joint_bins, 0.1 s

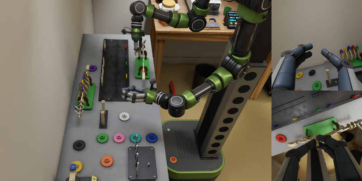R joints -4 0 109 34 -101 118, 444 -148 1045, -12 -10 -99, -22 -97 12, 0, tips 0 -8 144, 12 8 146, -12 8 146. L joints 32 -17 100 85 -71 -25, 525 280 1128, 99 -5 12, -1 -94 -34, 22, tips 0 20 145, 12 -19 147, -12 -19 147. Torso joints 830. Base. Camera 546 1059 1945, -6 -69 -72, -100 4 5

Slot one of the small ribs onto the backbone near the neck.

126 126 122 127 133 121 0 128 128 128 128 128 128 128 128 128 128 128 128 128 128 128 44 128 128 128 128 128 128 128 128 128 128 128 128 128
